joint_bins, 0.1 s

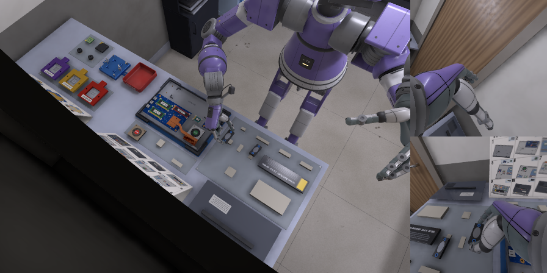R joints 19 44 -21 123 45 -57 56, 403 -115 74, -7 62 -78, 99 -5 -13, 34, tips 15 14 124, 16 80 125, 6 45 63, -10 42 56. L joints 85 49 -12 128 42 -101 120, 487 247 576, 79 -56 -24, -56 -82 5, 96, tips 15 12 123, 21 -106 124, 4 -106 125, -13 -107 122. Torso joints 501. Base. Camera 848 133 1089, -35 -28 -90, -58 81 -3

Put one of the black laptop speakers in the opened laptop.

115 143 140 126 147 142 118 50 128 128 128 128 128 128 128 128 128 128 128 128 128 128 128 128 128 128 128 255 128 128 128 128 128 128 128 128 128 128 128 128 128 128 128 128
